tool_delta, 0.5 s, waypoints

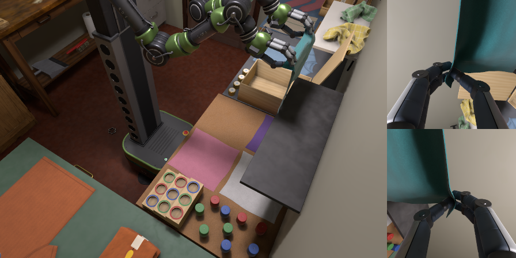R 304 559 670, 83 23 -50, 20 -97 -12, 0, tips 0 -2 145, 12 8 147, -12 8 147. L 405 559 836, 83 23 -50, -20 97 12, 0, tips 0 3 145, 12 -7 147, -12 -7 147. Base. Camera 1909, 0 81 59, 100 1 0

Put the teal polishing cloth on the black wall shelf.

R501404680512500500500t500523485i500478489m500479489 L501595680489500499501t500475484i500522489m500521489 B500500500
